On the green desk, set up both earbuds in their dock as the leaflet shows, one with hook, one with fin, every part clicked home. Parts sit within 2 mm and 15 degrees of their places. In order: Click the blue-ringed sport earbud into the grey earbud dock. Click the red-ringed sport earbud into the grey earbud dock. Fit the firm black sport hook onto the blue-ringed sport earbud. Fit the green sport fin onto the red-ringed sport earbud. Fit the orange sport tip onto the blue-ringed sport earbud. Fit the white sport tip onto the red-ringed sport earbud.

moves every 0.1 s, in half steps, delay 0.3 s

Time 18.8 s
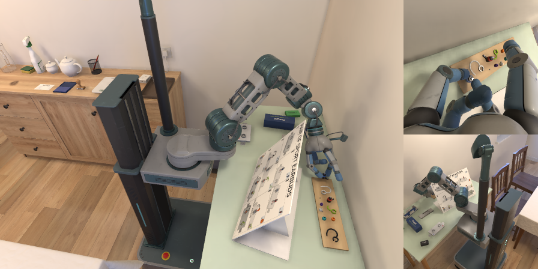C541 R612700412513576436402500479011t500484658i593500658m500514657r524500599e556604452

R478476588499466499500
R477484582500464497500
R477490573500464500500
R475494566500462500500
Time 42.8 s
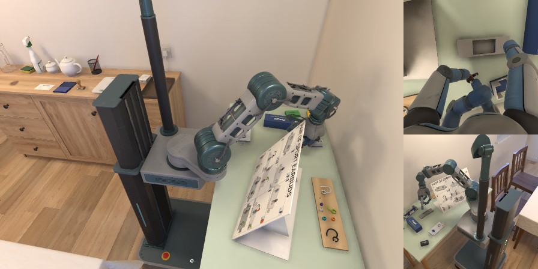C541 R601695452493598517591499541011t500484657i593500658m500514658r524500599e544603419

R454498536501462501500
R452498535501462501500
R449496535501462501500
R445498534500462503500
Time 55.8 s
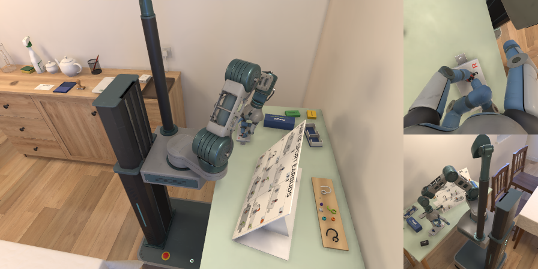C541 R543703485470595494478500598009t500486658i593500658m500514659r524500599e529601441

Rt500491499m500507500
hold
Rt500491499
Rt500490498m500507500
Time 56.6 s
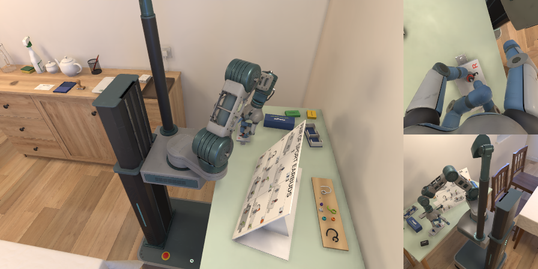C541 R544703485470595493479500598027t500477656i593500658m500523660r524500599e529601441

Rm500499498
hold
hold
R500480500
R500460500
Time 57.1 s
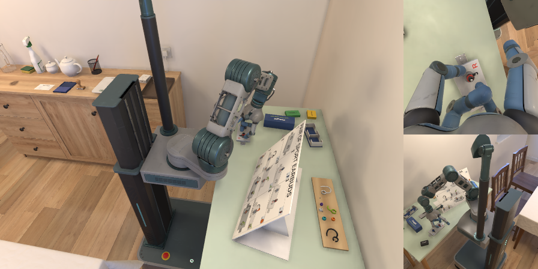C541 R544703485470595493479500598034t500473657i593500658m500526658r524500599e529601441

R503444500501502499500
R506442500501504499500
R513456498500510497500
R521474498500516494500
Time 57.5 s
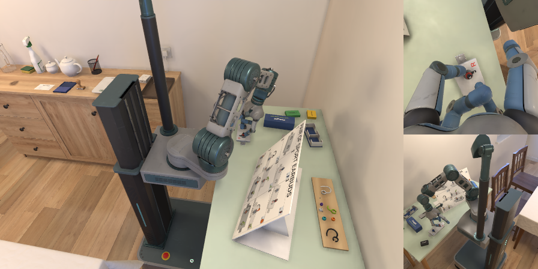C541 R543698485471595494479500598033t500474657i593500658m500526658r524500599e528599440

R530488497500524492500
R537496495501530490500
R541502497501532487500
R542504498501530487500
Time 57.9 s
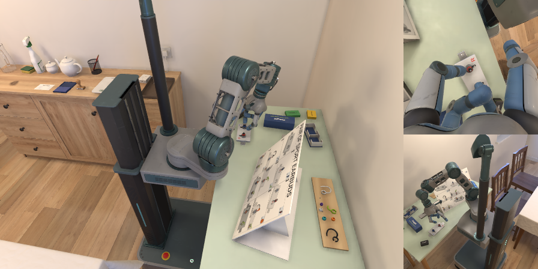C541 R547690485474596497488500599033t500474657i593500658m500526658r524500599e527596436

R540500498499526489500
R540496498498522490500
R545484498498516493500
R548476498500510494500
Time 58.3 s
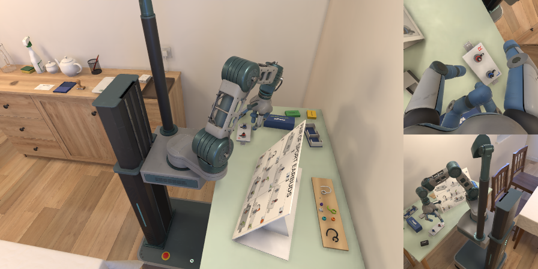C541 R556690485481598502510500600033t500474657i593500658m500526658r524500599e526595434

R544474499500506497500
R532478497
R517488499
R506496500
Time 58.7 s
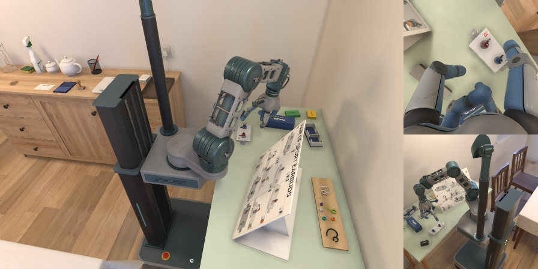C541 R565686484486599503520500598033t500474657i593500658m500526658r524500599e528595434

hold
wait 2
Rt500497501i502500499m500504501r498500508
Rt500481505i510500495m500520505r480500539
Rt500458506i519500490m500544506r415500564
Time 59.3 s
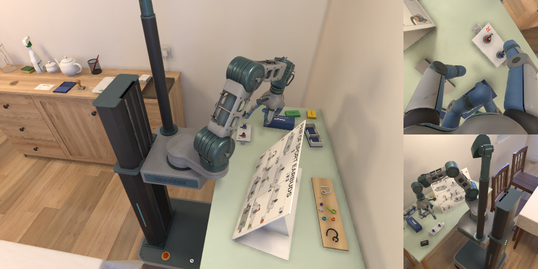C541 R568684484486599503521500598033t500474657i593500658m500526658r524500599e530596434

Rt500443500i519500490m500554501r373500542
Rt500455496i519500487m500550495r372500504
Rt500472494i514500490
hold
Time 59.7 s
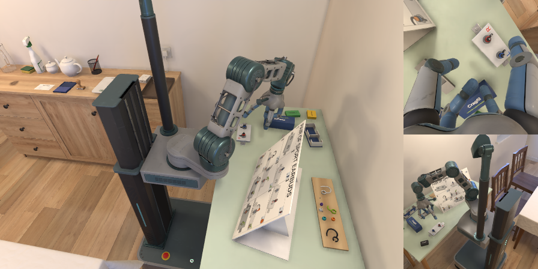C541 R568684484486599503521500598089t500445664i605500652m500552664r486500652e530596434

Ri506500495r486500489
Rr494500495
R511500497500502500500t500512500m500489500
R529500491500504500500e514516496
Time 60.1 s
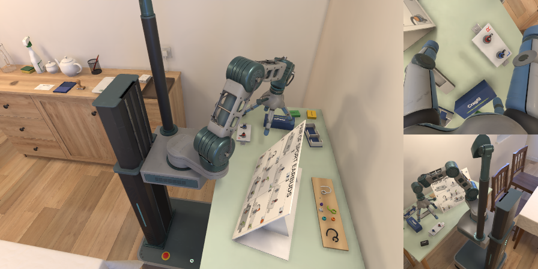C541 R568684484486599503521500598161t500407658i621500641m500592658r380500642e530596434

R551504482500510500500t500510499m500489499e525520496
R568510470500520497500t500509499m500490499
R575514465500530497500t500511500m500489500
R572516462500536497500t500512500m500488500
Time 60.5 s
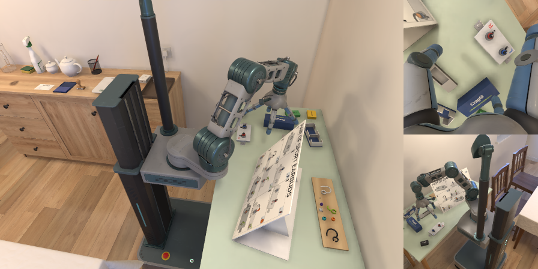C541 R572684483486599503523500597146t500418658i624500638m500583658r376500638e531597434

R566516463500538497500t500512500m500488500
R560518463498538496500t500511500m500489500
R556518465497536497500t500511500m500488500
R555518463499536499500t500512500m500488500
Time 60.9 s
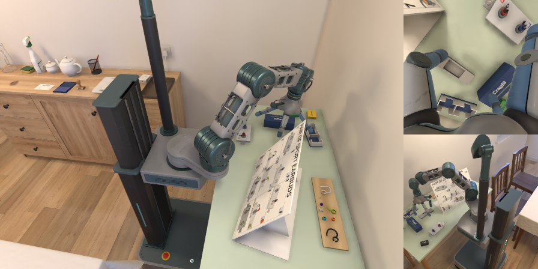C541 R588687476488599506544500590122t500430658i624500638m500571658r376500638e539601433

R553520462500538497500t500512500m500488500
R552522458500538497500t500512500m500488500
R549522452499536499500t500512489m500488495
R545522447500536500500t500513479m500488486
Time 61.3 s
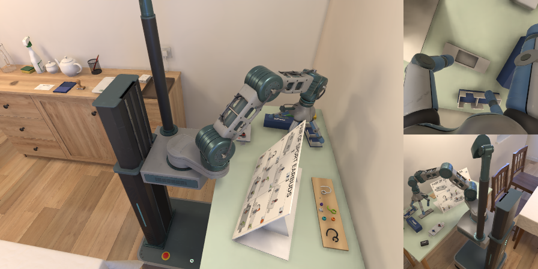C541 R600691468491599507566501575094t500445658i624500638m500557658r376500638e545604431

R542520436501536499500t500513472m500489480
R537520420501534499500t500511480m500488474
R525518407500528500500t500510489m500489481
R512512397501518501500t500510497m500489489
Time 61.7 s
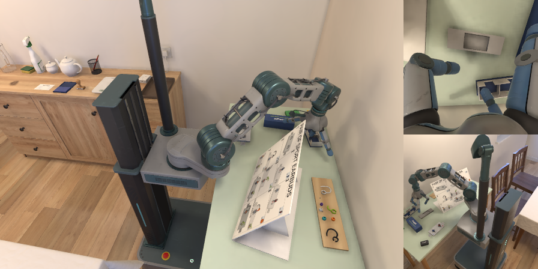C541 R610696458493599509584500554062t500462643i624500638m500542650r376500638e550607428

R497506393503510500500t500506499m500490496e490504437
R487502392t500505500m500494499e478502435
R479500395500502500500t500503500m500494499
R475498396499502499500t500502499m500498498
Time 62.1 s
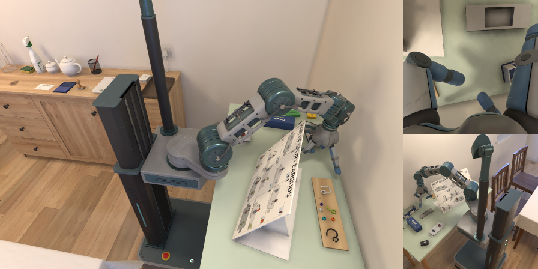C541 R614699438495599511592500539035t500475628i624500638m500529629r376500638e552609418

R473498395497504500500t500504497i498500502m500493495r503500503
R472496394497504500500t500502499i499500500m500498499r501500500
R472496397496506499500t500503498i497500502m500495497r503500503
R472496397494508497500t500499502i501500499m500501503r499500499
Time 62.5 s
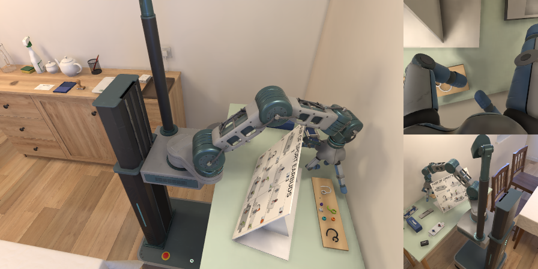C541 R610699416496599512593500537025t500479627i624500638m500523627r376500638e547608406

R472498397493508499500t500498502
R476500395493508499500r498500498
R481502396493508499500
R482506395491508498500e482512460
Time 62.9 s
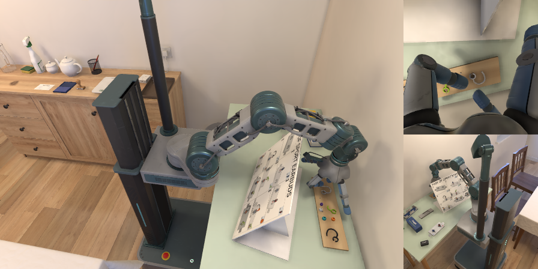C541 R604698393497600509595500532020t500481626i622500640m500519626r378500640e541606396

R485510397491506498500
R488514397493502499500
R494518405
R497524419496500499500
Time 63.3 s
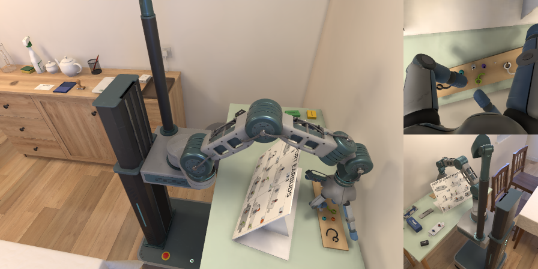C541 R600699371499600504596500527023t500479628i624500638m500521628r376500638e537607387

R500526441496500499500
R502528464
R503522484
R501510496
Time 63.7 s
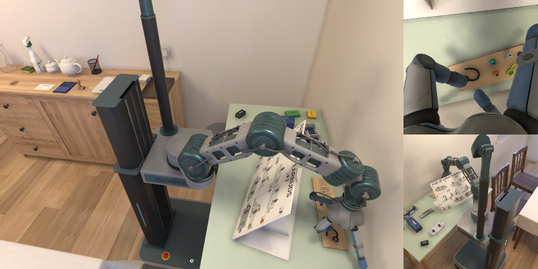C541 R599703352500600501596500527023t500479628i624500638m500521628r376500638e537612379

R500502500499500499500
hold
R500500500
hold
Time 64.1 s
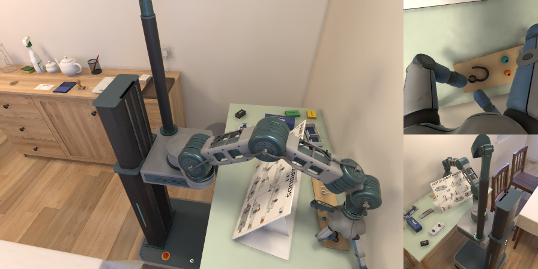C541 R599707349500600501596500527023t500479628i624500638m500521628r376500638e539615377

R497498500500506500500
R497498500500516500500
R496500502500524500500
R496500502500530500500
R494498500500534500500
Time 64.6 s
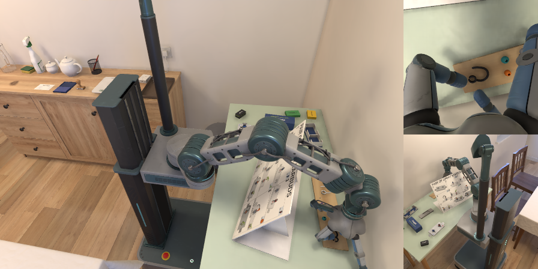C541 R599707349500600500597500526023t500479628i624500638m500521628r376500638e538615377

R494498500500534500500
R496500502500534500500
R499502501500534500500
R500502500500534500500
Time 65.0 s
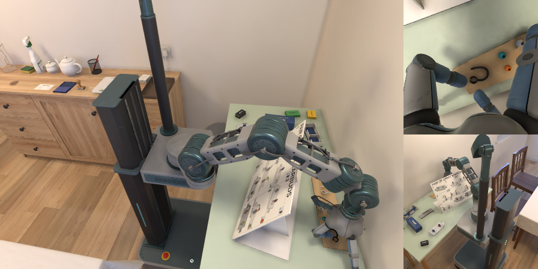C541 R598707349500600500600500505023t500479628i624500638m500521628r376500638e538614377

R500502500500536500500e499504499
R501502499500536500500
R504504498500534500500
R506506500500532500500
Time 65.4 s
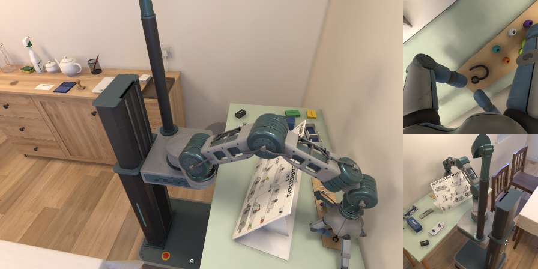C541 R598707349500600500598500480023t500479628i624500638m500521628r376500638e538613378

R504508501500530500500
R501508499500522500500
R503510500500514500500
R504516501
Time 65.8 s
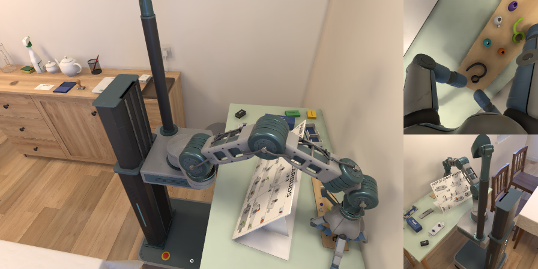C541 R599708349500600500590500456023t500479628i624500638m500521628r376500638e539614377

R501520501
R499514499
hold
hold
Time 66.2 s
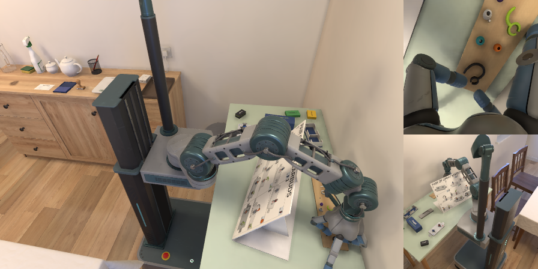C541 R599710349500600500584500445023t500479628i624500638m500521628r376500638e540615377

hold
R494500500
R486500501
R483500501
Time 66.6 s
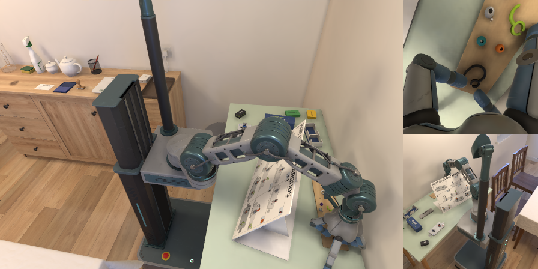C541 R599712349500600500584500446023t500479628i624500638m500521628r376500638e540616377

R483498501
R483498501
R482500500
hold
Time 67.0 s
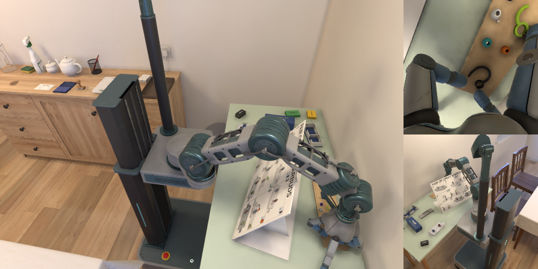C541 R597712349500600500584500446023t500479628i624500638m500521628r376500638e539614377

hold
hold
hold
R503498511
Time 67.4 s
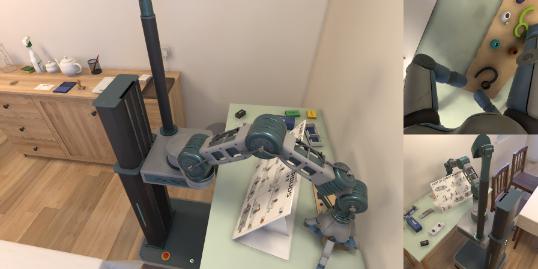C541 R594712349500600500584500446023t500479628i624500638m500521628r376500638e536613377

R505498524
R507498534
R503500535
R497500530
R493500523
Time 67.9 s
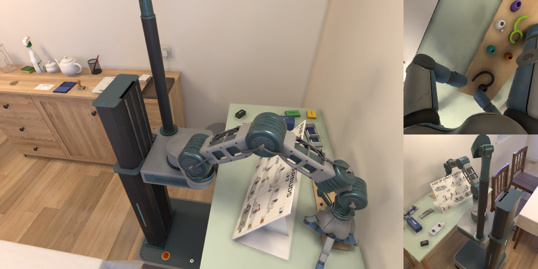C541 R595712352500600500584500446023t500479628i624500638m500521628r376500638e537612378

R491500510
R490502502
R489500498
R490500496
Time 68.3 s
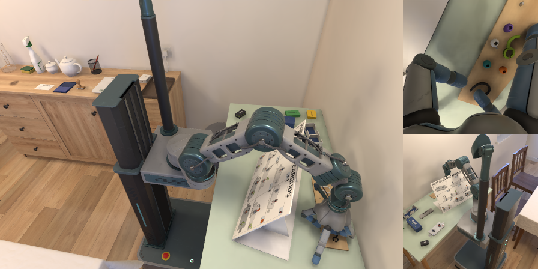C541 R594712358500600500584500446023t500479628i624500638m500521628r376500638e536610381

R491500495
R491500495
R490500493
R491500495
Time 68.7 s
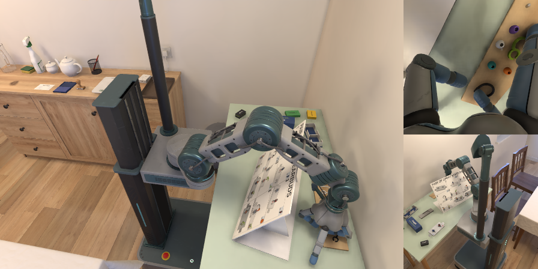C541 R592712358500600500584500446023t500479628i624500638m500521628r376500638e535609381

R496500496
hold
hold
R499500499
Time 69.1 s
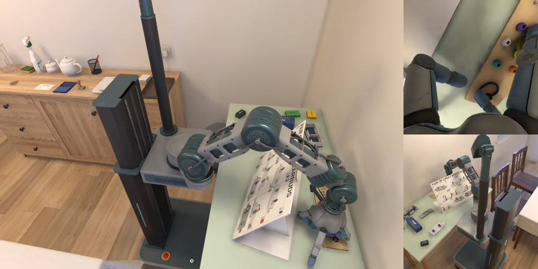C541 R590712356500600500584500446023t500479628i624500638m500521628r376500638e534608380

R497498500
R500484500
R504472501
R508474500500492500500
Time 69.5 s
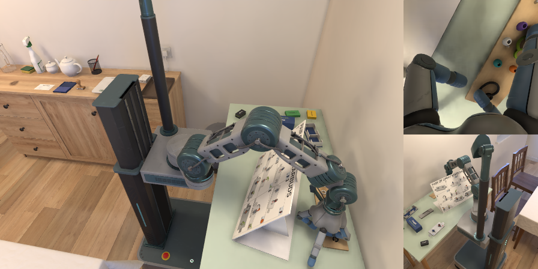C541 R590712356500600500584500446023t500479628i624500638m500521628r376500638e534608380

R508486497500482500500
R511496494500472500500
R514498491500466500500
R515498489500462500500e508518491
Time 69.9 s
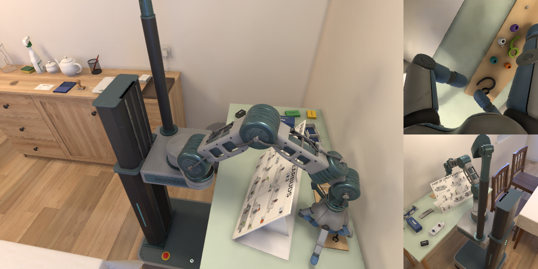C541 R591707356500600500586500449023t500479628i624500638m500521628r376500638e533607381

R516500488500462500500
R514500488500462500500
R515500489500464500500
R515500489500464500500
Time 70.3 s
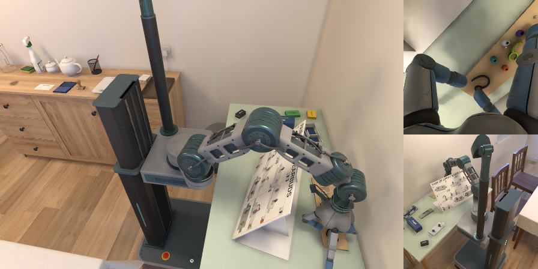C541 R594707354500600500596500472023t500479628i624500638m500521628r376500638e534609380

R515500489500462500500
R515500489500462500500
R515498489499464499500
R514498491499470499500
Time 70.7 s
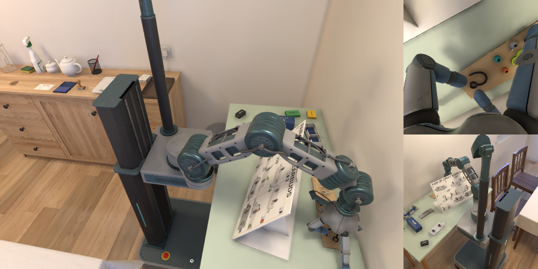C541 R597707352500600500600500499023t500479628i624500638m500521628r376500638e536612378

R508500494500478500500
R506500497
hold
hold
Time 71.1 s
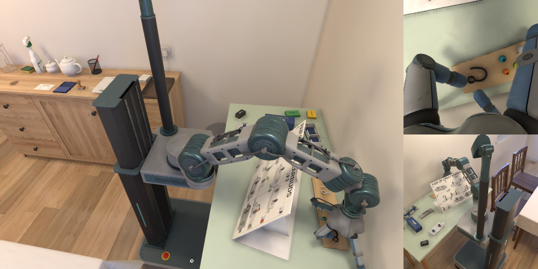C541 R600707350500600500597500524023t500479628i624500638m500521628r376500638e538614377

hold
R503510500500498500500
R507520498
R507526498
R503524500
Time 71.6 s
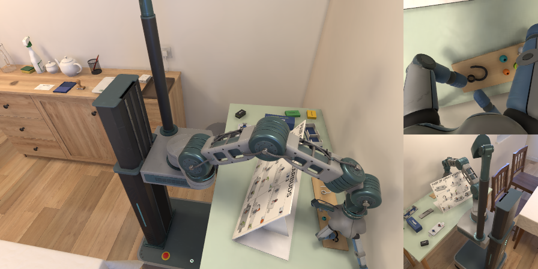C541 R600707350500600500597500526023t500479628i624500638m500521628r376500638e539615377

R500524500
R500520500
R500512500
hold
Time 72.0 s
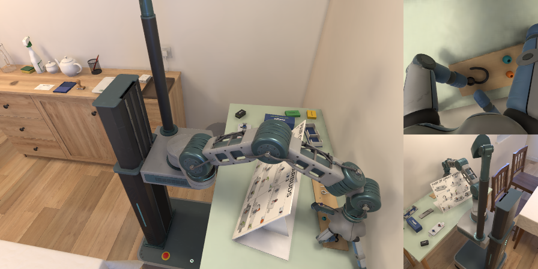C541 R601712349500600500596500527023t500479628i624500638m500521628r376500638e541618377

hold
Rt500505500m500495500
hold
Rt500505500m500495500
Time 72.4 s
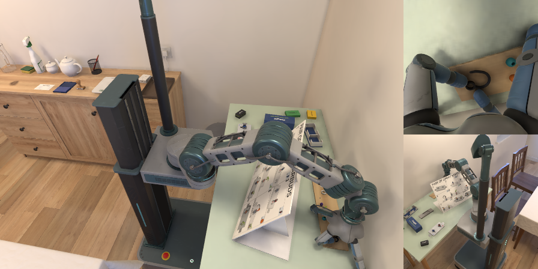C541 R601714349500600500596500527023t500479628i624500638m500521628r376500638e542619376

Rt500501499m500499499
Rt500504497i497500503m500495496r502500502
Ri494500505m500495496r504500504
Ri494500505m500495496r506500505
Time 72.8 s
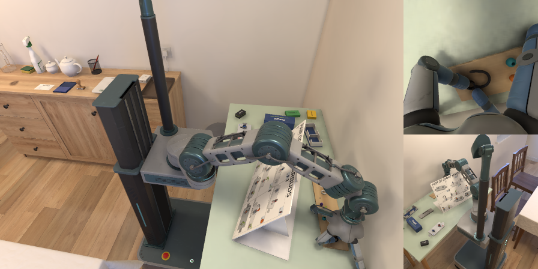C541 R601714349500600500596500527013t500484628i624500638m500516628r376500638e542619376

Rt500503498i494500505m500495497r506500505
Ri493500505m500495496r506500505
Ri493500505m500494496r507500505
Rt500504497i493500505m500494495r507500505
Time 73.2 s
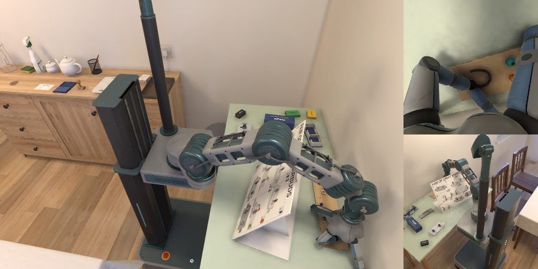C541 R601714349500600500596500527010t500485626i621500641m500514626r378500640e542619376

Ri493500505m500493495r507500505
Rt500505496i493500505m500493494r507500505
Rm500492494
R500502500i493500505r507500505
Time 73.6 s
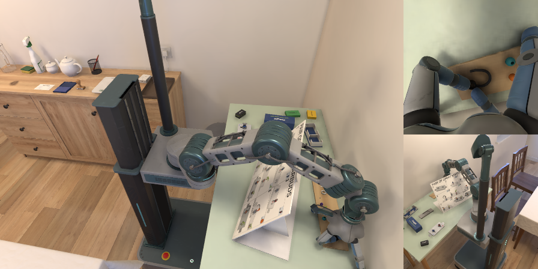C541 R601714349500600500596500527010t500485626i619500642m500514626r381500642e541619376

R500496500
R500490500i493500505r507500505
R499482501t500504497i493500505m500493493r507500505
R499478501i493500505r507500505
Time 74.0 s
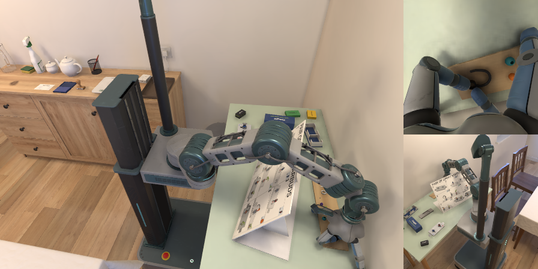C541 R601713349500600500596500527010t500486626i617500644m500514627r383500643e541619376

R500480500i493500504m500494494r507500504
R500488500t500503498i493500504r507500504
R501494499i492500504r507500504
hold
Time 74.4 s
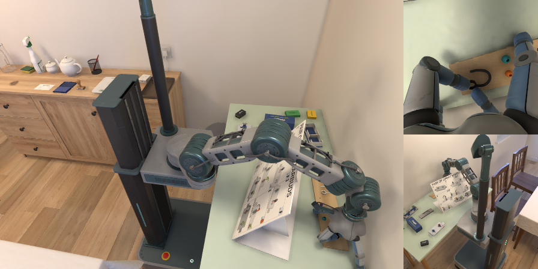C541 R601710349500600500596500527010t500486626i608500650m500514627r391500649e541617377

Ri495500503r505500503
Ri496500502r505500503
R499496501m500495495
R498482509
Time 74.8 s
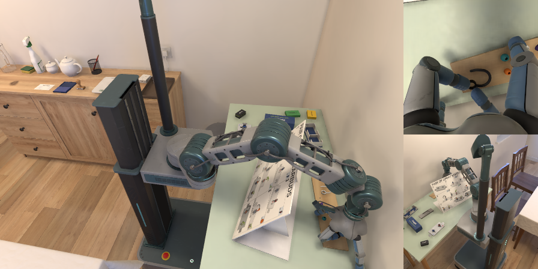C541 R601708349500600500596500527010t500485627i601500654m500514627r398500653e540616377

R495468523501496501500
R494458548504492504500e487480518
R492456574509490505500
R496466591509492505500
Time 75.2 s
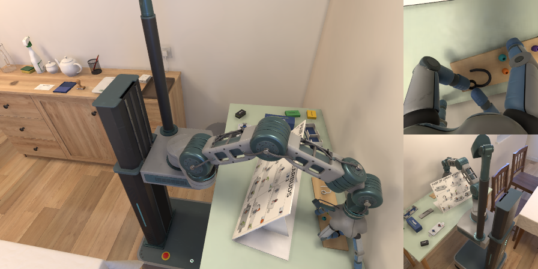C541 R601706350500600500596500527010t500485627i598500655m500514627r402500656e540615377

R504478603506496505500
R514488610
R520494607500502503500
R522500606497506503500
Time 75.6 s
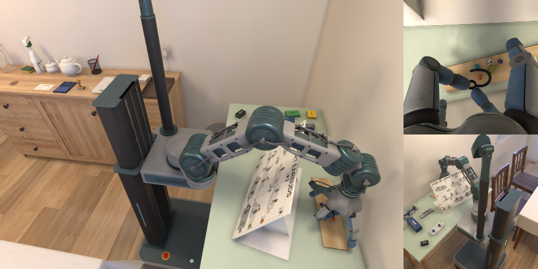C541 R600698366497600505595501533010t500485627i598500655m500514626r403500656e537610383

R525506606497510503500
R527508608497510503500
R525508604496512502500
R524508605496514502500e527508557
